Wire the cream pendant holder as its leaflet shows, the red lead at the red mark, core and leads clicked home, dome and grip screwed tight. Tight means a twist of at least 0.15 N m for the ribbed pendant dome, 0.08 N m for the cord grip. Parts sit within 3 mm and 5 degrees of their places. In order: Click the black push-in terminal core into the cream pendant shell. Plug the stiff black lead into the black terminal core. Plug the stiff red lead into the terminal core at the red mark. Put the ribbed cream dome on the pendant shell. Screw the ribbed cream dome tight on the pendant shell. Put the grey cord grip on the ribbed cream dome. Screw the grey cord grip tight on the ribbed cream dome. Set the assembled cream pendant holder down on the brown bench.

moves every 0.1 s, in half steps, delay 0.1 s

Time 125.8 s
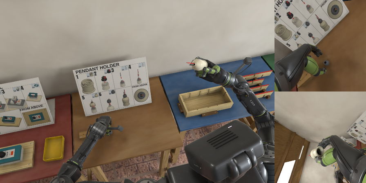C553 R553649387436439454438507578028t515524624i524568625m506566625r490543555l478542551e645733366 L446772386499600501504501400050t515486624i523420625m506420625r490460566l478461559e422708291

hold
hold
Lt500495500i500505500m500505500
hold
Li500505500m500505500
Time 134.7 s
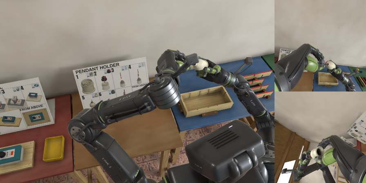C553 R553649387436439454438506578028t515524624i524568625m506566625r490543555l478542551e644733366 L533628372566558548550515415014t515470625i523441626m506440625r490457556l478458551e453650327

L516514509
L514512508
L513512507
L514512505
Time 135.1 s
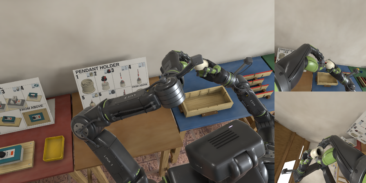C553 R553649387436439454438506578028t515524624i524568625m506566625r490543555l478542551e644733366 L537632375566558548550515415014t515470625i523441626m506440625r490457556l478458551e455651329

L513512507
L513510507e506498503
L509506503
hold
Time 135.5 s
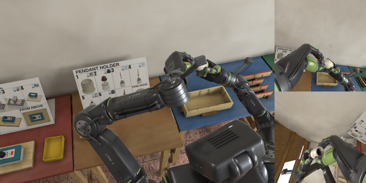C553 R553649387436439454438506578028t515524624i524568625m506566625r490543555l478542551e645733366 L540635377566558548550515415014t515470625i523441626m506440625r490457556l478458551e456651331

hold
L497498497
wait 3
L498498496
hold
hold
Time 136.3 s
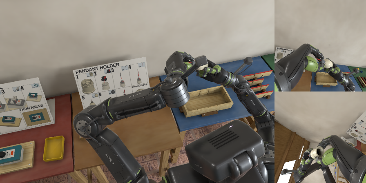C553 R553649387436439454438506578028t515524624i524568625m506566625r490543555l478542551e645733366 L540636377566558548550515415014t515470625i523441626m506440625r490457556l478458551e456651330

L497498497
hold
L500498497
L504500498501498501500
L506504500
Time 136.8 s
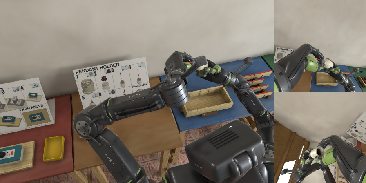C553 R553649387436439454438506578028t515524624i524568625m506566625r490543555l478542551e645733366 L540636377566558548550515415014t515470625i523441626m506440625r490457556l478458551e456651330

L506504500
L504504501
L504502501
L504502501
